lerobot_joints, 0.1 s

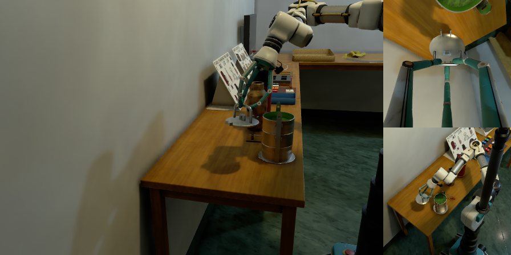R joints 95 43 -103 138 55 -59 -5, 496 47 225, 36 44 -82, -41 87 28, 21, tips 0 -23 199, 20 11 199, -4 2 196. Torso joints 374. Camera 333 1051 523, 30 -89 -35, -95 -31 -4
{"j1.pos": 94.8, "j2.pos": 42.7, "j3.pos": -103.0, "j4.pos": 138.1, "j5.pos": 55.0, "j6.pos": -58.6, "j7.pos": -4.9, "grip.pos": 12, "thumb_x.pos": 0.0, "thumb_y.pos": -22.7, "thumb_z.pos": 198.8, "index_x.pos": 20.3, "index_y.pos": 11.1, "index_z.pos": 199.4, "middle_x.pos": -3.7, "middle_y.pos": 2.3, "middle_z.pos": 196.4, "t1.pos": 374.2}

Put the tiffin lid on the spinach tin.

{"j1.pos": 103.5, "j2.pos": 54.2, "j3.pos": -100.6, "j4.pos": 140.7, "j5.pos": 81.2, "j6.pos": -51.4, "j7.pos": -38.0, "grip.pos": 14, "thumb_x.pos": 0.0, "thumb_y.pos": -18.9, "thumb_z.pos": 197.9, "index_x.pos": 9.5, "index_y.pos": 15.7, "index_z.pos": 197.7, "middle_x.pos": 15.5, "middle_y.pos": -9.9, "middle_z.pos": 186.6, "t1.pos": 374.3}
